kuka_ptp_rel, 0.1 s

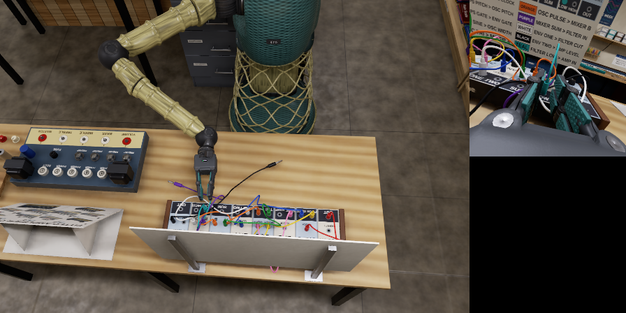R joints 96 52 65 112 -16 57 113, 901 -217 930, 100 10 -2, 10 -100 0, 20. Torso joints 530. Base. Camera 1381 20 2160, -46 -10 -88, -9 99 -7

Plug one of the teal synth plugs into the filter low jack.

PTP_REL {A1 0.75, A2 1.00, A3 -0.09, A4 1.84, A5 0.59, A6 0.63, A7 -0.74}
GRIP(33.1)
